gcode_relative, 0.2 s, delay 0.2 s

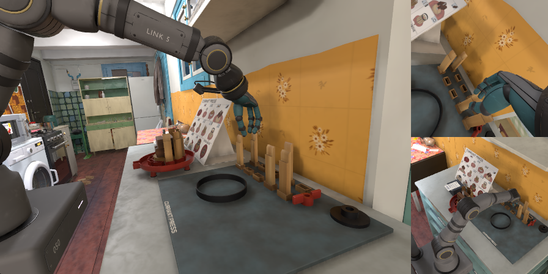R 620 26 182, 6 5 -100, 93 37 8, 17, tips 12 24 105, 18 54 105, 3 55 105. Base. Camera 356 -433 282, 29 93 -20, 95 -31 -8

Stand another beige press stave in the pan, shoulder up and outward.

G91 G1 X17.8 Y-15.5 Z-12.6 A0.1 B0.4 C-5.7 S17.5
